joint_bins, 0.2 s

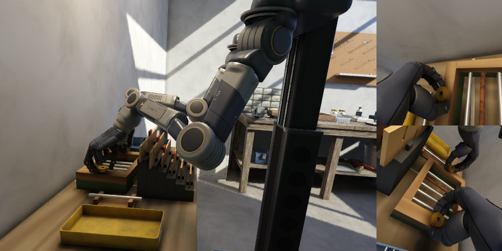R joints -30 45 43 58 8 -95 -91, 535 -26 79, 0 0 -100, 4 100 0, 30, tips 14 24 124, 24 70 125, 6 69 126, -10 41 56, -22 42 50. L joints 32 36 -71 87 -2 -90 75, 530 176 80, -1 0 -100, -79 -61 0, 31, tips 15 -23 124, 24 -69 125, 6 -69 125, -10 -43 56, -22 -41 51. Torso joints 655. Base. Camera 209 765 369, 9 -97 -21, -99 -10 7

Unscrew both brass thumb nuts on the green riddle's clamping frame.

95 105 147 172 123 164 200 86 128 128 128 128 127 128 128 129 128 128 127 131 128 126 131 172 129 103 143 161 179 47 86 128 128 128 128 128 128 128 127 128 128 130 132 128 128 130 128 128 128 128
